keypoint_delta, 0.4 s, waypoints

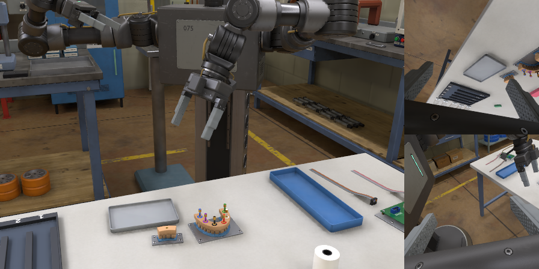R -271 140 1213, 89 42 -18, -15 -10 -98, 110. L -25 331 887, -40 86 -31, 61 -1 -80, 110. Camera 480, 0 37 93, 100 0 0

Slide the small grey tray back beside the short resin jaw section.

done
